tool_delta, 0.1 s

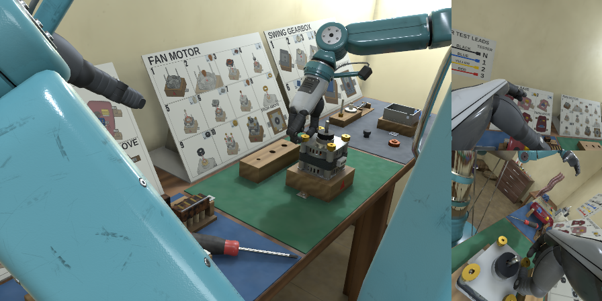R 175 378 835, 0 100 0, -66 0 -75, 14, tips 17 26 107, 17 68 108, 6 44 74. L -130 112 371, 33 50 80, 89 13 -44, 96, tips 15 12 123, 21 -106 124, 4 -106 125. Base. Camera 484, 1 43 90, 100 -2 0

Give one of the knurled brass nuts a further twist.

R500501501500499461499t499500500i500500500m500500500 B500500500
